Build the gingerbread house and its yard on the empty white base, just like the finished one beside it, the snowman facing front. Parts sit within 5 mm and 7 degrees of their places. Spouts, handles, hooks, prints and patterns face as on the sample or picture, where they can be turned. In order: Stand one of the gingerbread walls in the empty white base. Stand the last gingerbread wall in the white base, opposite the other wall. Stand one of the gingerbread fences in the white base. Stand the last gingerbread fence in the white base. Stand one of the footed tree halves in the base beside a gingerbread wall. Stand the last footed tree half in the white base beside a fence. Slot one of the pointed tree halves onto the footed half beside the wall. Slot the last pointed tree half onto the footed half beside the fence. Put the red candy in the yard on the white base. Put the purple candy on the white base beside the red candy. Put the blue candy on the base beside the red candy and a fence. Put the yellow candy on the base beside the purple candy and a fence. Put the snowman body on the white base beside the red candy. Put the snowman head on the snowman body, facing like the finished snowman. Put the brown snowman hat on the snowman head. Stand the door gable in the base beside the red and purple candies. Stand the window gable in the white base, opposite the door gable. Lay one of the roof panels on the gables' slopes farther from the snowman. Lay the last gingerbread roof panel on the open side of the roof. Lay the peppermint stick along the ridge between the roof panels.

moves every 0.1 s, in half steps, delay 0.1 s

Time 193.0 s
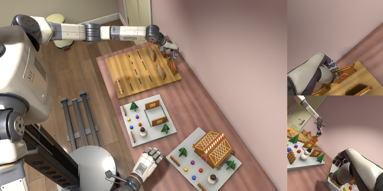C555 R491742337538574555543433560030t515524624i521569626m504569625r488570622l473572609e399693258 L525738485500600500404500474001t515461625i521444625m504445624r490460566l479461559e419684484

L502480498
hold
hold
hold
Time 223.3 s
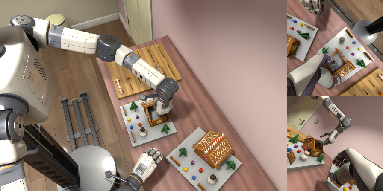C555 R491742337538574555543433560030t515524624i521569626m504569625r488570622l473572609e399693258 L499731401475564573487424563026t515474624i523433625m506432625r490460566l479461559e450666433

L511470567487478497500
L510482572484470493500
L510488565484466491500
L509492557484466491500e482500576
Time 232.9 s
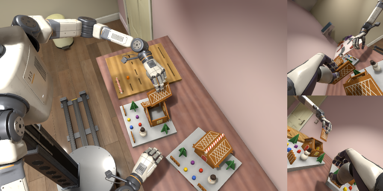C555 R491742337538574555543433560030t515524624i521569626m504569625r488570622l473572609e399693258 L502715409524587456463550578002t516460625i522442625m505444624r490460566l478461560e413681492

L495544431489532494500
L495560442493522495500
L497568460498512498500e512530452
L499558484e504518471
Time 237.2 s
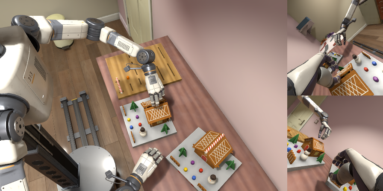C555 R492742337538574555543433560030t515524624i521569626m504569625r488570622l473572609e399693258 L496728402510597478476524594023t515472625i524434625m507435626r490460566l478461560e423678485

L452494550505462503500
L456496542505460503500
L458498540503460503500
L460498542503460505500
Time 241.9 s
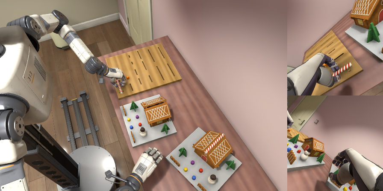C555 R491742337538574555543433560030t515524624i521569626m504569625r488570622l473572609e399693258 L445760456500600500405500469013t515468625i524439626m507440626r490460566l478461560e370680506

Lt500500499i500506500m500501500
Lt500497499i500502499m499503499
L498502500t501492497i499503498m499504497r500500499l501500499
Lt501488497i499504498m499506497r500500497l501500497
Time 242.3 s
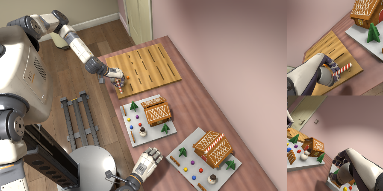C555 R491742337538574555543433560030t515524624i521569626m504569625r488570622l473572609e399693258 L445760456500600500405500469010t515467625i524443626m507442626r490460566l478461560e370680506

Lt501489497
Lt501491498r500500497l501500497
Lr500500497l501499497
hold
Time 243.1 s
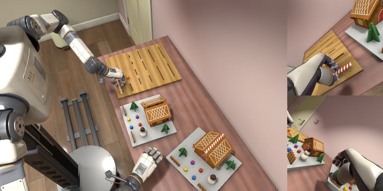C555 R491742337538574555543433560030t515524624i521569626m504569625r488570622l473572609e399693258 L445760456500600500405500469008t515465625i524442626m506442626r490460560l479461554e370679506

L500458500t500491497r500499498l500499498
L500468500
L500484500
Li499505498m500505498r500499499l500499499
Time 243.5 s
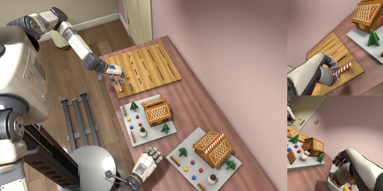C555 R491742337538574555543433560030t515524624i521569626m504569625r488570622l473572609e399693258 L445753456500600500405500469008t515466624i524442626m506443626r490460557l479460552e370676508

hold
hold
L502478500r499498500l500499500
L503454497
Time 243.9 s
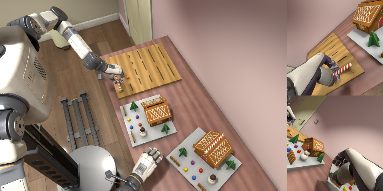C555 R491742337538574555543433560030t515524624i521569626m504569625r488570622l473572609e399693258 L445752456500600500405500469008t515466624i524443625m506443626r490459556l478459551e370676508

L510426490500504500500
L517414482500508500500
L525418474500520500500
L532430468500532500500
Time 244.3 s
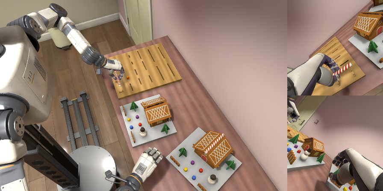C555 R491742337538574555543433560030t515524624i521569626m504569625r488570622l473572609e399693258 L447740454500600500404500471008t515466624i524443625m506443626r490457556l478458551e371672510

L535448464500538500500e531486503
L537460463500540500500
L538472461500540500500
L540480460500540500500
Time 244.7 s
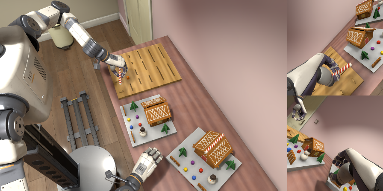C555 R491742337538574555543433560030t515524624i521569626m504569625r488570622l473572609e399693258 L453728447500600500400500495008t515466624i524443625m506443626r490457556l478458551e377669511

L542486458500540500500
L542488458498538500500
L541492456498538500500
L541496456500540498500
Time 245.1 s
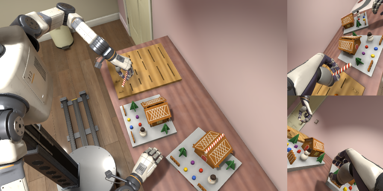C555 R491742337538574555543433560030t515524624i521569626m504569625r488570622l473572609e399693258 L462725439499600500402499522008t515466624i524443625m506443626r490457556l478458551e385671509

L542500458500540498500
L542500458500540500500
L541500456500540500500
L541498456500540500500
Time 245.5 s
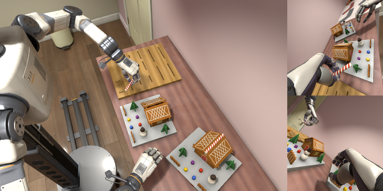C555 R491742337538574555543433560030t515524624i521569626m504569625r488570622l473572609e399693258 L470724431500600500412500548008t515466624i524443625m506443626r490457556l478458551e395674505

L543500456498540500500
L544500458498540500500
L542502458500538500500e559498469
L541500456500538498500
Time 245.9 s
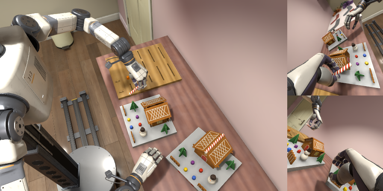C555 R491742337538574555543433560030t515524624i521569626m504569625r488570622l473572609e399693258 L479724422499600500429500570008t515466624i524443625m506443626r490457556l478458551e406675499

L541500456500540498500
L541502456500540500500
L545502453500540500500
L546506451500536500500
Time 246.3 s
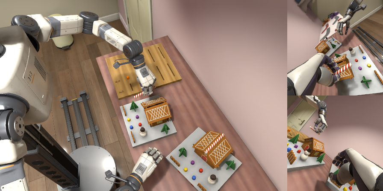C555 R491742337538574555543433560030t515524624i521569626m504569625r488570622l473572609e399693258 L487724413500600500451500587008t515466624i524443625m506443626r490457556l478458551e418675491

L548514450500528498500
L547524453500518498500
L530528471500508500500
L512528489500504500500
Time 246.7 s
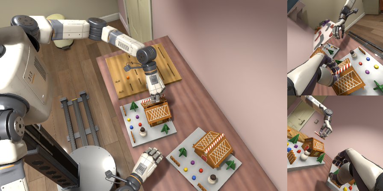C555 R491742337538574555543433560030t515524624i521569626m504569625r488570622l473572609e399693258 L497727403500600500469500595008t515466624i524443625m506443626r490457556l478458551e429677479

L500520500
L498510502
hold
hold
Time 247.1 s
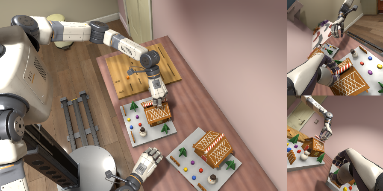C555 R491742337538574555543433560030t515524624i521569626m504569625r488570622l473572609e399693258 L498731402500600500471500596008t515466624i524443625m506443626r490457556l478458551e431678476

L500500500
hold
hold
L498506500502496498500
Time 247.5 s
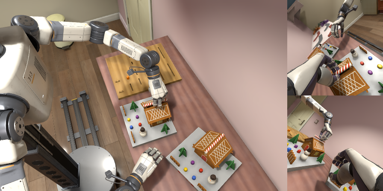C555 R491742337538574555543433560030t515524624i521569626m504569625r488570622l473572609e399693258 L498731402500600500471500596008t515466624i524443625m506443626r490457556l478458551e430678476

L498512498501494496500
L497514497
L498510498
L500508500
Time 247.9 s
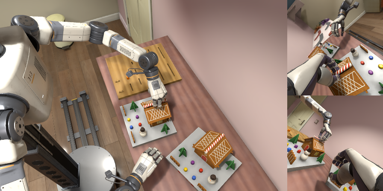C555 R491742337538574555543433560030t515524624i521569626m504569625r488570622l473572609e399693258 L498733402502600500468500595008t515466624i524443625m506443626r490457556l478458551e429679477

L500506500
L500504500
hold
L500502500
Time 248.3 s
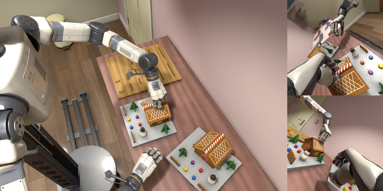C555 R491742337538574555543433560030t515524624i521569626m504569625r488570622l473572609e399693258 L498734401502600500468500595008t515466624i524443625m506443626r490457556l478458551e429680476

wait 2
Lt501495499i499502499m500503499
L500498500t500499500i500500501m500501500
Lt500502500i500498500m500498500
L500494500t500504500i500496500m500496500
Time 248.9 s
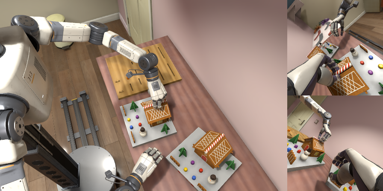C555 R491742337538574555543433560030t515524624i521569626m504569625r488570622l473572609e399693258 L498734401502600500468500595009t515467625i524442626m506442626r490457556l478458551e429680476

L500484500t500510499i500489499m500488499r500501502l500501501
L500468502t500521500i500478500m500478500r500502504l501502505
L499450504t500525500i500473500m500474500r500501503l500501503e505474515
L492434510500498500500m500480500r501503504l501502505
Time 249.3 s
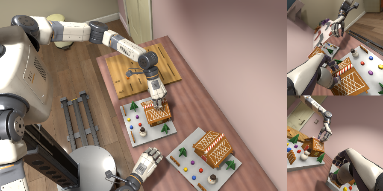C555 R491742337538574555543433560030t515524624i521569626m504569625r488570622l473572609e399693258 L498731402502600500468500595031t515477624i524431625m506430626r490458558l478459552e429679477

L477426526500492500500r500501505l501501504
L459428544500484502500
L442442564500474502500r500499503
L432462572500470502500r500500502l500500502
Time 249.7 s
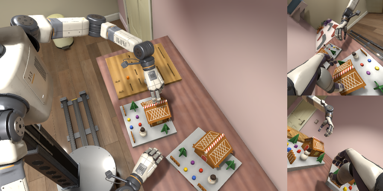C555 R492742337538574555543433560030t515524624i521569626m504569625r488570622l473572609e399693258 L494718406502600500463500593070t515495625i524411625m506411626r490460564l479461558e427672485

L427482578498468502500
L427492580498466500500r500500501
L425498580498466502500
L427500578500468502500
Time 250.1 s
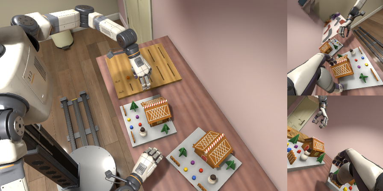C555 R491742337538574555543433560030t515524624i521569626m504569625r488570622l473572609e399693258 L480712421501600500443501582070t515496624i524411625m506410626r490460566l479461560e410669501

L434500570500472502500
L442502562500478500500
L457500548500486500500
L469500536
